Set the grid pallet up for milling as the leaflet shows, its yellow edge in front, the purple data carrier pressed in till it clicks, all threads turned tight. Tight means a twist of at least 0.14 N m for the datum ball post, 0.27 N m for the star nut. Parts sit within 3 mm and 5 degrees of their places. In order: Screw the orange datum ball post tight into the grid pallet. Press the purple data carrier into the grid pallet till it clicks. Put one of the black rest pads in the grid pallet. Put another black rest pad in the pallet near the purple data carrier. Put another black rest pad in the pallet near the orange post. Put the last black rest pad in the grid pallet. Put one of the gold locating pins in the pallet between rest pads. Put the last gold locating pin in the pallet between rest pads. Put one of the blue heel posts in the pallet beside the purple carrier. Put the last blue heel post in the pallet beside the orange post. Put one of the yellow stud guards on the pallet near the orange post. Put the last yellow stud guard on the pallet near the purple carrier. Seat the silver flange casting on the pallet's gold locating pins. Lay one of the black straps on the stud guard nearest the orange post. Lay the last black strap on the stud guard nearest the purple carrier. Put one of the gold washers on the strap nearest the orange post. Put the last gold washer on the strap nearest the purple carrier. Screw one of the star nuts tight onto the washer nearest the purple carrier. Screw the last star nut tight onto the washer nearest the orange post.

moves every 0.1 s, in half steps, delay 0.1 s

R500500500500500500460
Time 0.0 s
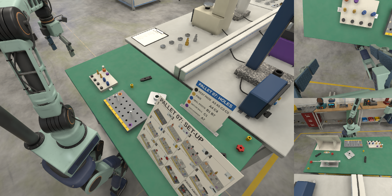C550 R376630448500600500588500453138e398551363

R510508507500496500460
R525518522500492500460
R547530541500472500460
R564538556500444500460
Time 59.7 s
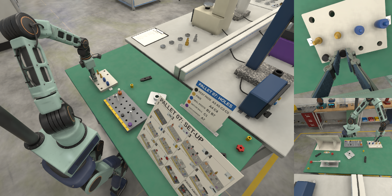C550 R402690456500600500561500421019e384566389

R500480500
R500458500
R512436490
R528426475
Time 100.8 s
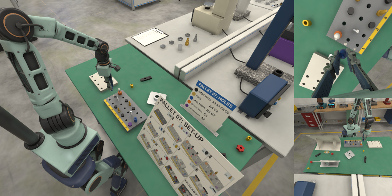C550 R443676417499600501487500401019e401551363

R514530475
R504520493
hold
R500502500
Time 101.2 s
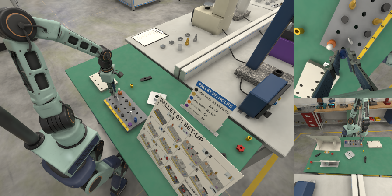C550 R444681414500600500487500401019e401552366

hold
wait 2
R500504500
R500508500
R500512500
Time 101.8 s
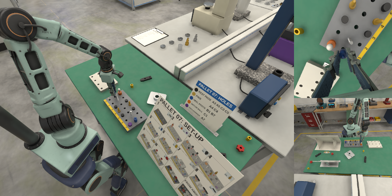C550 R444682414500600500487500401019e401552366

R500512500
R500512500
R500510500
R500510500
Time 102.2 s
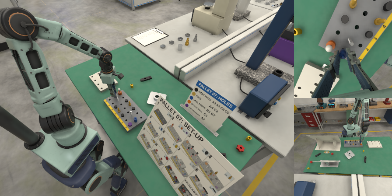C550 R445684414500600500487500401019e401553369

R500512500
R500512500
R500510500
hold
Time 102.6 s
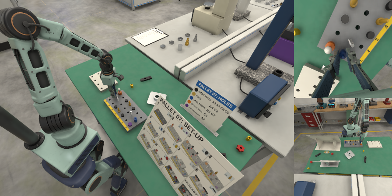C550 R445687414500600500487500401019e401554371

hold
R500502500500500500510
hold
hold
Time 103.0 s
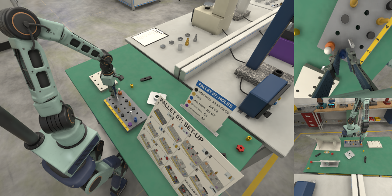C550 R445687414500600500487500401024e401554371

hold
R500490500
R500472500
R501450502
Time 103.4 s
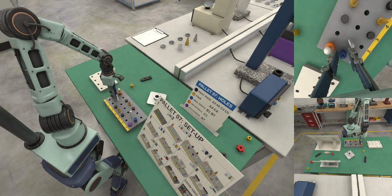C550 R445686414500600500487500401029e401553368

R504432505
R515430515
R535446536500504500500
R556466557500506500500e489520563
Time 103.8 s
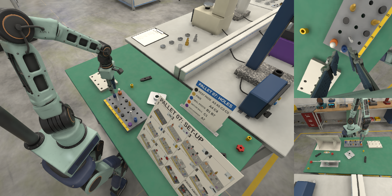C550 R447672417500600501487501401029e402551361

R565488567498506501500e492534596
R568504570498506501500
R569518567500508500500
R566534562502508499500
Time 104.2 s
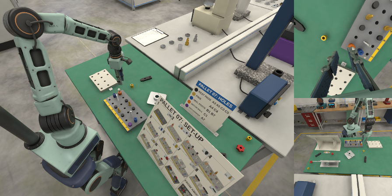C550 R461670431499600499482499402029e403560383

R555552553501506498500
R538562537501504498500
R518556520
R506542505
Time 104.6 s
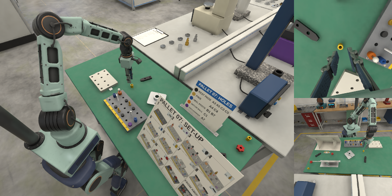C550 R471681441499600498478498402029e409570396

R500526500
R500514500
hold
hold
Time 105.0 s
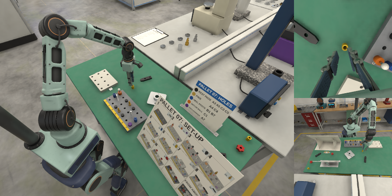C550 R471686441500600499478499402029e410571398

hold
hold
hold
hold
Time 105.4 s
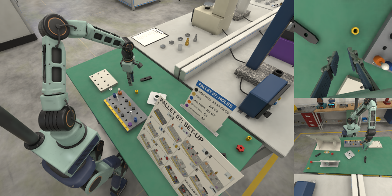C550 R471686441500600500478500402029e410571397

R511496480500500500507
R524490460
R538484437
R544486427
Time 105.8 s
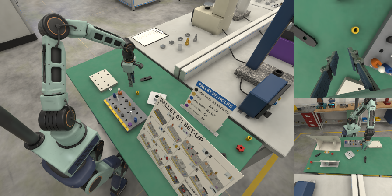C550 R474684436500600500478500402036e412568394

R536498438
R525510457
R514514477
R504512493
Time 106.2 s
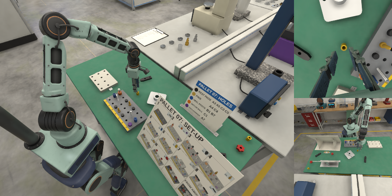C550 R482684424500600500478500402036e416566391

R499508498
hold
hold
R501514502e499508511
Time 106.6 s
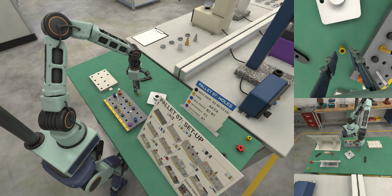C550 R482686423500600500478500402036e416566391

R502526501e503514518
R502532501
R500530500
R500522500
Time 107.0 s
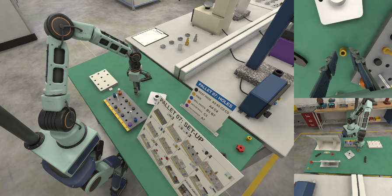C550 R482691424500600499478499402036e418570395

R500512500
R498506501
hold
R500500500
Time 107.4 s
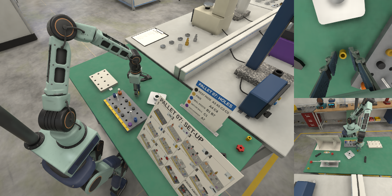C550 R482694424500600500478500402036e418570396

hold
R502500499500500500464
hold
hold
hold
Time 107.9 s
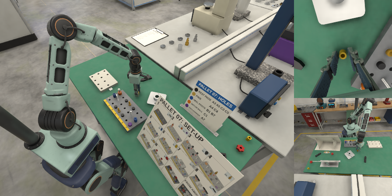C550 R482694424500600500478500402020e418570396

hold
hold
R500496500
R498478501
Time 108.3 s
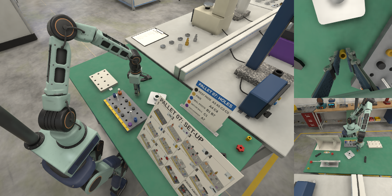C550 R482694424500600500478500402019e418570396

R496458499
R485436492500498500500
R473422485500496500500
R455424475500494500500
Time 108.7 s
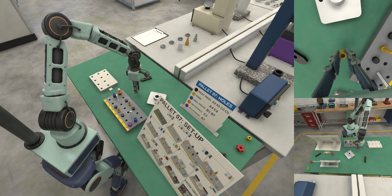C550 R480683423500600500479500402019e413563387

R441438467499494502500
R426452461499494502500
R421466456498494501500
R421482456498494501500
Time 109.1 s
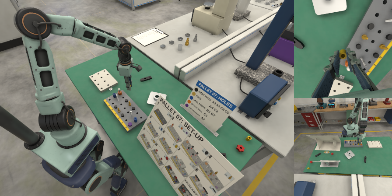C550 R466670415501600501483501401019e406552367

R423496458499494502500
R441508469
R461514480498498501500
R481516491
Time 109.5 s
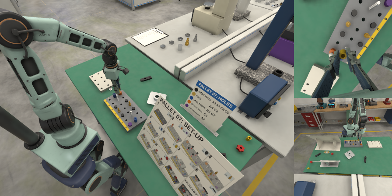C550 R452670407500600501487501401019e407549351

R493512496
hold
R500502500
hold
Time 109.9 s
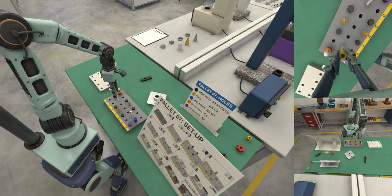C550 R451672406500600500487500401019e407549352

hold
R501504502
R501510502
R500514500
R500516500
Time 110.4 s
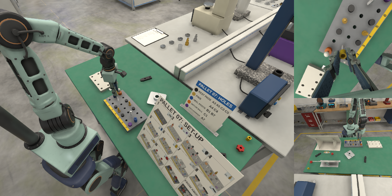C550 R451673406500600500487500401019e406549354

R502522499
R502530499
R500538500e489512547
R500542500e489514549
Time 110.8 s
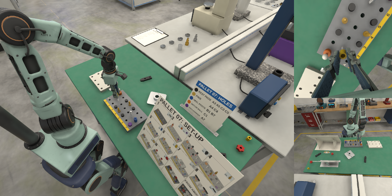C550 R451679406500600500487500401019e404551362

R500540500
R500532500
R500522500
R500514500
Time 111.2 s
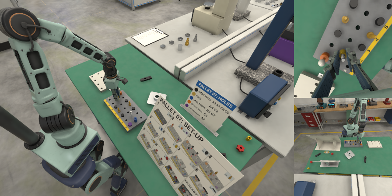C550 R451687406500600500487500401019e403553369

R500506500
hold
hold
R500502500500500500517
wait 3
